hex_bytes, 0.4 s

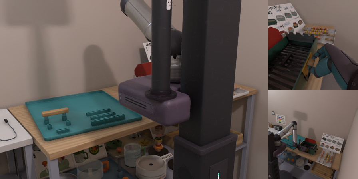R 229 399 1382, -41 75 52, 77 -2 64, 11, tips 15 29 124, 15 65 125, 7 45 63, -10 43 56, -22 42 51. Base. Camera 520, 0 29 96, 100 1 0

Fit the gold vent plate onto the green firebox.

7A87FC8648047DD800FFF800800800800800800800800800800800800800800800800800800
